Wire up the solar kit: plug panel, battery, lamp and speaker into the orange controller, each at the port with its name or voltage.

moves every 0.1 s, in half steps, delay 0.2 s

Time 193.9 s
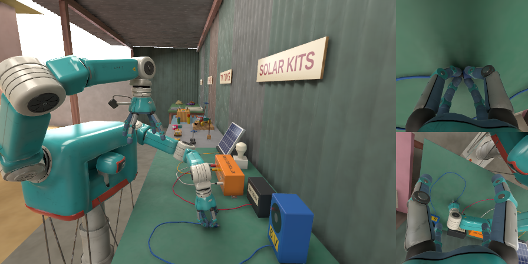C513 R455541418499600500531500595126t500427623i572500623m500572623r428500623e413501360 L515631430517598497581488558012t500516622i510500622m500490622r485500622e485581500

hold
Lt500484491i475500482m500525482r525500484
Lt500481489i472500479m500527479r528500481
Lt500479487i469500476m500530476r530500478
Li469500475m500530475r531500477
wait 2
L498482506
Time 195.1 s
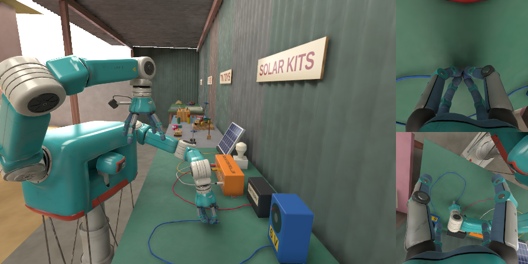C513 R455541417499600500531500595126t500427623i572500623m500572623r428500623e413501360 L515626434517598497580488559011t500515622i510500622m500491622r485500622e487579505

L498468602500490500500
L498472610500490502500
L498472610500492502500t500483490i474500481m500525481r526500483
L498472610500492500500t500481489i471500478m500528478r528500480
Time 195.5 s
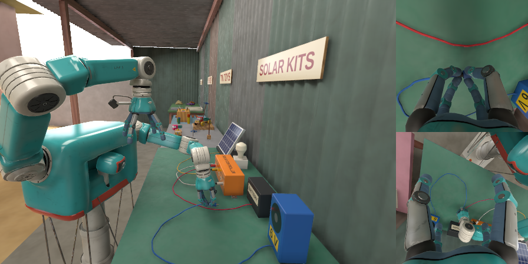C513 R455541418499600500531500595126t500427623i572500623m500572623r428500623e413501360 L515619454517598498576488564012t500516622i510500622m500490622r485500622e490578524

L498474610500490500500t500486492i477500484m500522484r523500485
L498476610502490500500e484470601
L498480610502490502500e476466604
L496486610500490502500e468472598
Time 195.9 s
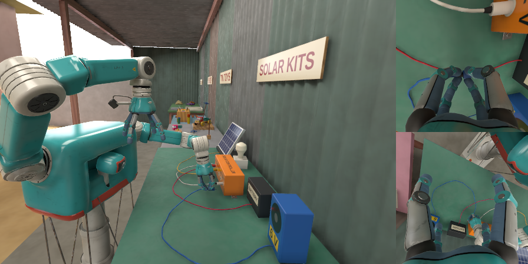C513 R455541418499600500531500595126t500427623i572500623m500572623r428500623e413501360 L515614478518598499571487569012t500516622i510500622m500490622r485500622e488575547

L494496611500490502500
L496508602500492500500
L497522590500492500500
L500534564
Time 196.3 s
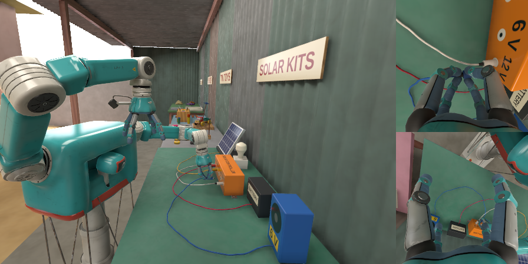C513 R455541418499600500531500595126t500427623i572500623m500572623r428500623e413501360 L514613501517598500566488574012t500516622i510500622m500490622r485500622e479570567

L502538540
L501524518502498500500
L500508506
L500498500500500500500
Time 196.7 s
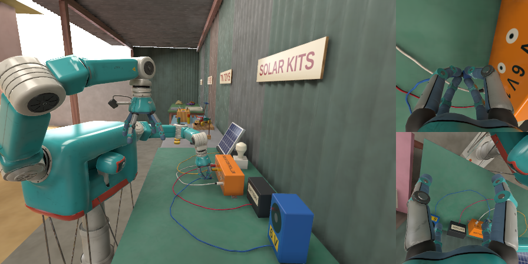C513 R455541418499600500531500595126t500427623i572500623m500572623r428500623e413501360 L514620511517598501565488575012t500516622i510500622m500490622r485500622e473571575

hold
hold
L498498500
hold
L498498500
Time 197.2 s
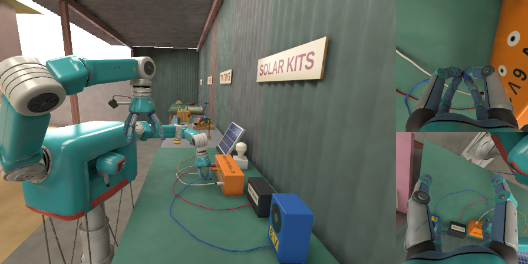C513 R455541418499600500531500595126t500427623i572500623m500572623r428500623e413501360 L514621511517598501565488575012t500516622i510500622m500490622r485500622e473571575

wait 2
L518498501
L536498500
L538498500
L532498502
L522498503500500498500
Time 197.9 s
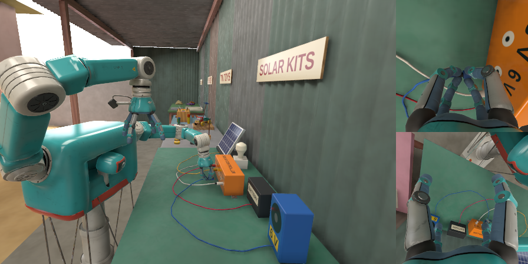C513 R455541418499600500531500595126t500427623i572500623m500572623r428500623e413501360 L519621511517599501565488575012t500516622i510500622m500490622r485500622e475572573

L514496501
L512496501
L512496501500500496500
L512496501500500492500
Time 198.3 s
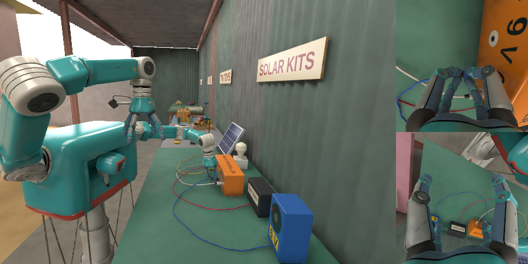C513 R455541418499600500531500595126t500427623i572500623m500572623r428500623e413501360 L524621511518598501565488575012t500516622i510500622m500490622r485500622e476572571

L516494501499500488500t500483490i474500481m500525481r525500483
L520496503499500490500t500481489i471500478m500528478r528500480
L522496503t500479487i469500475m500530475r531500477
L522494503502500494500
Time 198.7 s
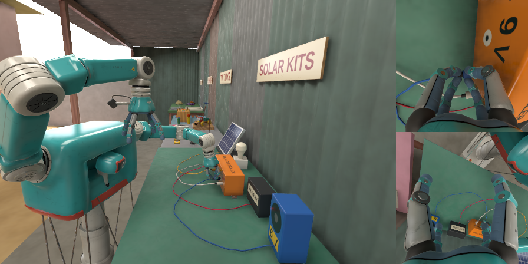C513 R455541418499600500531500595126t500427623i572500623m500572623r428500623e413501360 L526621511522598501564485575012t500516622i510500622m500490622r485500622e476572571

hold
Lm500530476
hold
L512494501t500480487i470500476m500529477r530500477
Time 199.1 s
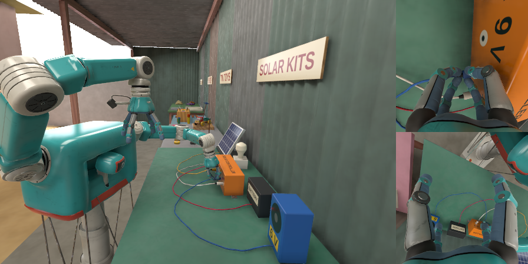C513 R454541418499600500531500595126t500427623i572500623m500572623r428500623e413501360 L527621511523597502564483575011t500515622i510500622m500491622r486500622e476573571

L508496502500500498500t500490493i482500486m500517487r519500487
L504496502500500500500t500510500i509500499m500490499r494500498
L502496500t500524502i529500501m500470502r475500501
L498496500t500526502i532500501m500466501r471500501
Lt500527501i528500501m500472501r474500501
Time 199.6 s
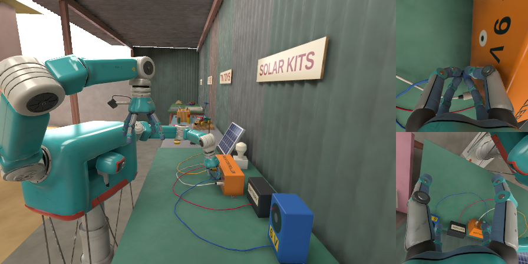C513 R455541418499600500531500595126t500427623i572500623m500572623r428500623e413501360 L527621511523597502564484575018t500519621i513500621m500488621r484500621e476573571

L502492504t500520499i513500500m500487500r488500500
L502482504t500514499i504500500m500496500
L498468504t500509499
L486450501t500499500i495500500m500505500r503500500
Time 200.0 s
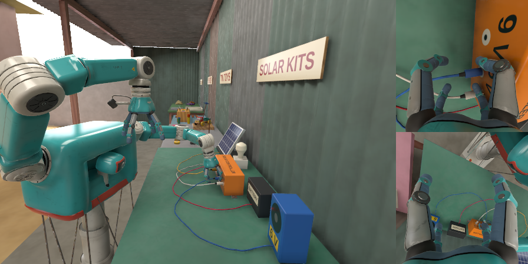C513 R455541418499600500531500595126t500427623i572500623m500572623r428500623e413501360 L526621511523597502564483575074t500545623i542500623m500458623r460500623e476572571

L470438500t500491500i489500499m500511499r511500499
L448432499t500482499i481500496m500519496r519500496
L436428498t500481497i479500494m500521494r521500494
L436432498t500503501i508500501m500492501r491500501
